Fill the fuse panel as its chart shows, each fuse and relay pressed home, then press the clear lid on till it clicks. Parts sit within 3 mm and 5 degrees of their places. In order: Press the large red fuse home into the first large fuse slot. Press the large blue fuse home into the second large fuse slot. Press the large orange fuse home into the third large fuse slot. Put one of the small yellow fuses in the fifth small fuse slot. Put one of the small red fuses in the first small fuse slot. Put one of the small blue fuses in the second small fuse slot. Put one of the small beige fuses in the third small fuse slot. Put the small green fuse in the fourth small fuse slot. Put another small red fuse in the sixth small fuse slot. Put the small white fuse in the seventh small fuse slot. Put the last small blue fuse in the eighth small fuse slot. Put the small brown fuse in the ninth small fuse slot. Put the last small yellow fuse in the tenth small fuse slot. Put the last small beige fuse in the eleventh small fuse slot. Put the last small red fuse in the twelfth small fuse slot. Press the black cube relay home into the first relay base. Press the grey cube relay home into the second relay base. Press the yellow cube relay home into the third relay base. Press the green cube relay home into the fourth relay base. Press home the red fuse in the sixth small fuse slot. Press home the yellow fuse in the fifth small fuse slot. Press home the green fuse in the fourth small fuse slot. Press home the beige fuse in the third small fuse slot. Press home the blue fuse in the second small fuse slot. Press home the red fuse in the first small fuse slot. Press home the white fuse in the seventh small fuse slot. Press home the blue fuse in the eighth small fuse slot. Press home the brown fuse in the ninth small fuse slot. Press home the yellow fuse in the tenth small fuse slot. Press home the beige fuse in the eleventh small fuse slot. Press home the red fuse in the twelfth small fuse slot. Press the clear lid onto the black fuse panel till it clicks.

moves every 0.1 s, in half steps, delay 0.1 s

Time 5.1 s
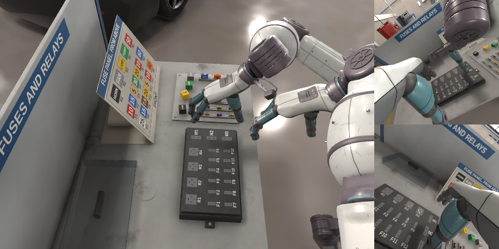C552 R522683403501600500400501504119t521486652i530630654m506630655e595675496 L559658368500600500600500496119t522514652i530370654m506370654e559615256

hold
Ri499500500m500498500
Ri497500500m500476498
Ri494500500m501446482
Ri493500499m502433454
Rm502451448
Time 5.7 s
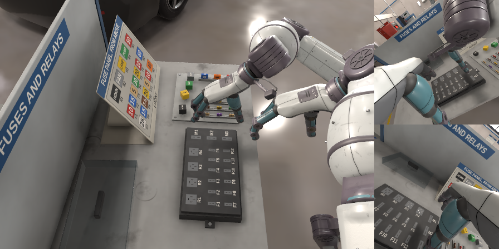C552 R522683403501600500400501504102t521486652i525629653m506589645e595675496 L559658368500600500600500496119t522514652i530370654m506370654e559615256

Rm502479463
hold
Rm501498492
Ri499499500m500500494
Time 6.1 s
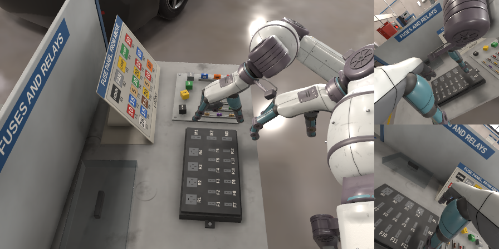C552 R522683403501600500400501504084t521486652i522625654m508555598e595675496 L559658368500600500600500496119t522514652i530370654m506370654e559615256

R503504514500496500500t500503501i499496500 L499500484
R507510533500492502500t500507501i500493500 L498500460
R512516561500486502500t500510501i500493499 L498500427
R519522584500482502500t500511501i500493499 L499498402
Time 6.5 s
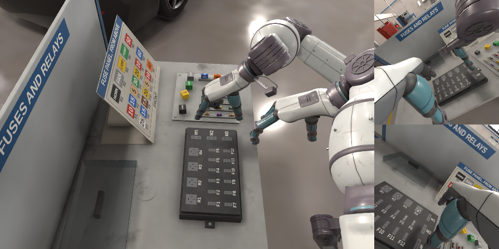C552 R522685407500600500400500501074t522491653i521617656m508555593e598676498 L559658363500600500600500495119t522514652i530370654m506370654e559616252

R522526600498478502500t500510500i500493499 L497498384e544534381
R523528606498476502500t500510500i500492500 L496500378e555538375
R524528609498476502500t500511500i500490500 L496500378e561544376
R524530609498476502500t500511500i500489500 L496500378e565550385
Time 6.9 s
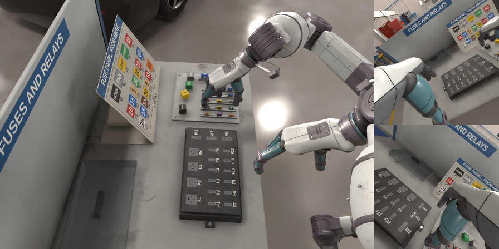C552 R528691429498600500401498483054t522506653i522606655m508555593e628678511 L558658338500600501600500495119t522514652i530370654m506370654e570626224

R523530607498476502500t500511500i500489500 L496500378e573552388
R521530608498476502500t500510500i500489500 L496500378e581556392
R521530608498476502500t500510500i501489500 L496498378e586558399
R522530610498476502500t500509500i501489500 L496500378e591560406
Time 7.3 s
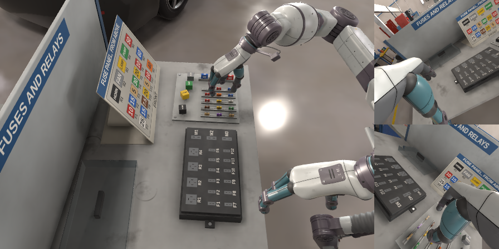C552 R532696448496600499405496468037t522517653i522594655m508555593e648675515 L557658316500600501600500495119t522514652i530370654m506370654e582634206

R522530610498476502500t500510500i501489500 L495500381e597558413
R523530607498476502500t500510500i501493500 L496500387e597556424
R523530607498476502500t500510500i501495500 L498498407e580546443
R521532608498476502500t500503500i500499500 L499500433e560534462
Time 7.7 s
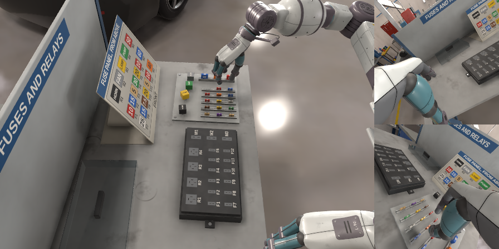C552 R536702469494600497412493453019t522529654i523582655m508555593e666670516 L556658293500600500600500495119t521514652i530370654m506370654e601646188

R519530606498478502500t500508498i501489498m500500498 L497500462
R520530600498478500500t500501500i500499500m500499500
R516524580500482500500t500504500i500499500 L498500498
R511516557500486500500t501508498i501494498m500500499
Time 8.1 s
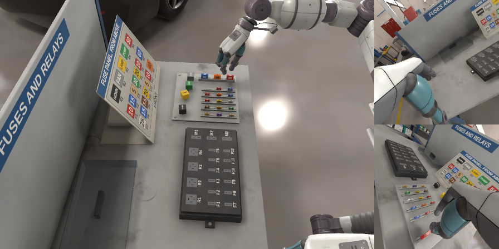C552 R541707490493600494421491440010t522535653i524577654m508554592e674667515 L556658286500600500600500495119t522514652i530370654m506370654e610651183

R506510531t502521494i503480494m500500496
Rt499499500i499502500m500500501
Rt500503500i500499500m500500499
Rt499490503i498513503m500500503
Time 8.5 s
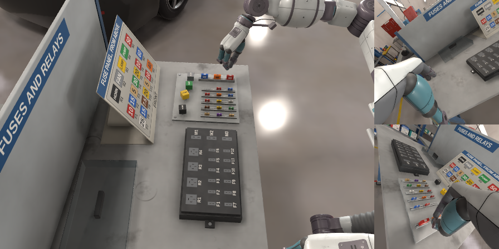C552 R542709495493600494424491436000t522543652i524572653m508554592e674667515 L556658286500600500600500496119t522514652i530370654m506370654e609651183

Ri499507502
R500500500500498500500
R502502500500490500500
R504504497500482500500
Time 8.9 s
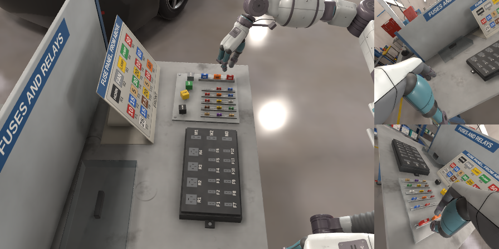C552 R542709495493600494425491434008t522538653i524578655m509554593e673668515 L556658286500600500600500496119t522514652i530370654m506370654e609651183

R505508495500472500500 L500500500
R505510495500466498500
R505510495500462498500
R507510493500460498500
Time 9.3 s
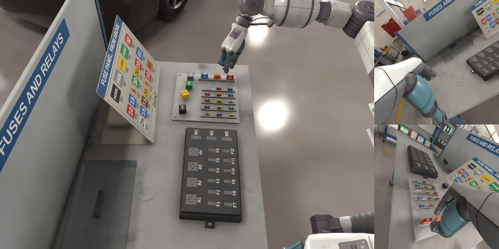C552 R543710494494600493439490421009t522537653i524578655m509554593e670669516 L556658286500600500600500496119t522514652i530370654m506370654e609651183

R507510493500460500500
R507512493500460498500
R507510493500462498500
R505514495502466498500
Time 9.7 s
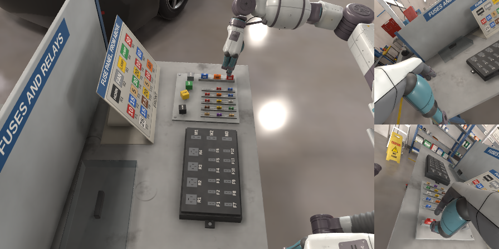C552 R545712493496600491463490408009t522537653i524578655m509554593e663672516 L556658286500600500600500496119t522514652i530370654m506370654e609651183

R504524497502476498500
R502536498502486498500
R502540498
R502538500500498500500
